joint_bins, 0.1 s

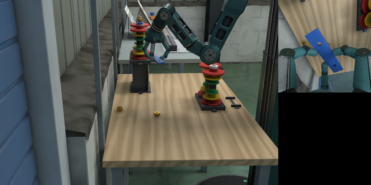R joints 4 16 125 -24 -105 -156, 456 -69 252, 0 0 -100, -74 67 0, 41, tips 0 -29 135, 27 15 136, -24 14 135. Torso joints 751. Base. Camera 459 1454 650, 5 -94 -35, -100 -4 -1

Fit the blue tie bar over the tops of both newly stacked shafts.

127 129 126 128 129 129 45 128 128 128 128 128 128 128 128 128 128 109 128 123
